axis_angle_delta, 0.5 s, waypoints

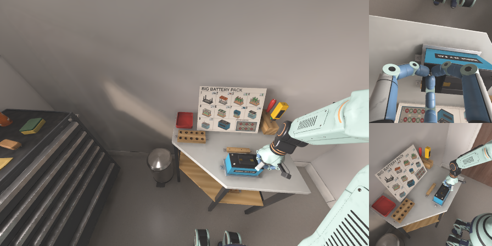R 346 -135 100, 0 1 -100, 38 92 1, 6, tips 0 -11 132, 10 5 132, -10 5 132. Base. Camera 54 215 682, 69 5 -72, 7 -100 0

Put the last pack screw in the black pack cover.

position: 0.0 0.0 -0.2; gripper: 0.8; thumb: 0.0 -0.2 0.0; index: 0.1 0.1 0.0; middle: -0.1 0.1 0.0
